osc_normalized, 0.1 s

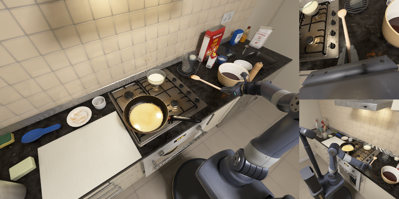R 452 -242 130, 73 12 -67, 20 -98 4, 12. Base. Camera 137 483 792, 56 -29 -78, -47 -88 -1

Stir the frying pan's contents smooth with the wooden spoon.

[0.005, 0.134, 0.072, -0.027, 0.056, 0.055, 1.00, 0.000, 0.000, 0.000]
